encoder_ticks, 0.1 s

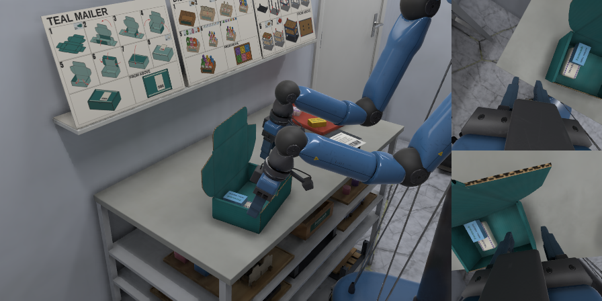R joints -12 14 102 -10 -108 53, 531 -160 139, 15 -14 -98, -71 -71 -1, 58. L joints -2 24 88 8 -93 -23, 640 166 155, 32 -16 -94, -45 -89 0, 34. Torso joints 752. Base. Camera 833 1093 840, -11 -87 -48, -99 12 0
1914,2207,3207,1933,815,2650,58,2028,2321,3050,2145,989,1783,34,752,0,0,2048

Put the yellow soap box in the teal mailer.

1963,2143,3287,1929,794,2630,58,2028,2321,3049,2144,989,1783,34,752,0,0,2048
